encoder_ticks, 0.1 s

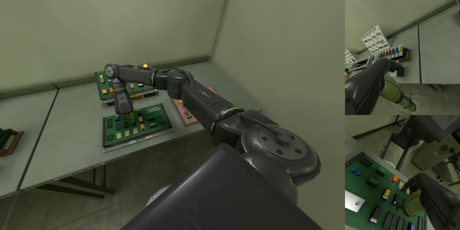R joints 80 14 -82 51 110 -108 -121, 497 -96 62, 1 1 -100, -95 31 0, 20, tips 16 24 124, 15 72 125, 7 45 63, -10 42 56, -22 41 51. L joints 66 74 -33 116 71 -98 43, 438 381 262, -1 -1 -100, -98 -20 1, 96, tips 15 12 123, 21 -106 124, 4 -106 125, -13 -107 122, -28 -104 102. Torso joints 374. Base. Head -36 51. Camera 85 -42 525, 51 -38 -77, -59 -80 0
2963,2207,1117,2625,3305,814,669,20,16,24,124,15,72,125,7,45,63,-10,42,56,-22,41,51,2799,2887,1677,3368,2855,930,2534,96,15,12,123,21,-106,124,4,-106,125,-13,-107,122,-28,-104,102,374,0,0,2048,1633,2624

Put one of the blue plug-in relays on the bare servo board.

2952,2359,1146,2802,3343,855,803,22,16,21,125,15,72,125,7,45,69,-10,41,62,-21,40,55,2802,2884,1677,3369,2855,925,2535,96,15,12,123,21,-106,124,4,-106,125,-13,-107,122,-28,-104,102,373,0,0,2048,1633,2624
